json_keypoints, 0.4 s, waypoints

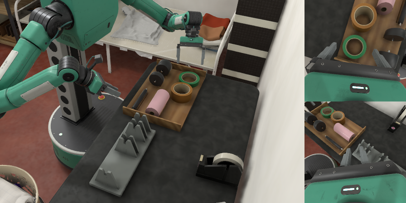R 463 -316 217, 54 54 -64, 79 -59 17, 26. L 572 159 123, 24 -47 -85, -95 -29 -11, 110. Camera 1030 -1030 992, -36 64 -67, 86 51 3
{"right": {"points": [398.8, -381.1, 293.8, 445.4, -302.6, 212.7, 481.5, -329.4, 220.3]}, "left": {"points": [542.8, 215.6, 224.6, 510.2, 140.6, 115.3, 633.7, 178.4, 129.9]}}

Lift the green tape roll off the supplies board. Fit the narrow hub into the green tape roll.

{"right": {"points": [439.9, -251.0, 285.6, 475.1, -190.1, 185.8, 514.9, -207.7, 199.4]}, "left": {"points": [566.7, 212.1, 178.1, 513.5, 156.2, 65.6, 639.6, 187.5, 65.5]}}
